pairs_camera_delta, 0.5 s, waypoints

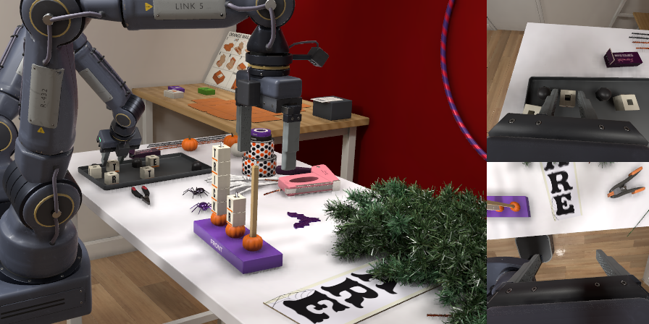R 34 -15 1033, -3 96 27, 54 24 -80, 110. L -375 -7 1926, -34 57 75, 87 -11 48, 38. Base. Camera 571, 3 -96 -27

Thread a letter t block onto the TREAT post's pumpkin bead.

R: position x=+0 y=+0 z=+0 rotation rx=+0.0 ry=+0.0 rz=-0.1 | L: position x=-1 y=+13 z=+3 rotation rx=+0.0 ry=+0.1 rz=+0.0
